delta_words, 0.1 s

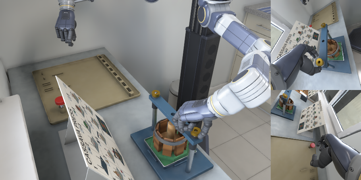R -272 451 960, 0 100 0, 2 0 -100, 20, tips 16 23 106, 17 71 108, 6 43 74, -10 41 66, -21 39 60. L 160 511 498, 0 100 0, 84 0 -54, 38, tips 15 -19 124, 24 -72 126, 7 -72 125, -10 -39 65, -22 -40 58. Base. Camera 725, 0 59 81, 100 1 0

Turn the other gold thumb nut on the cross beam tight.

R left 1 tipaway 0 open 1t500500500i500500500m500500500r500500500l499500500 L left 21 away 1 ccw 7 close 13t501497500i500501500r500499500l500500500 B500500500
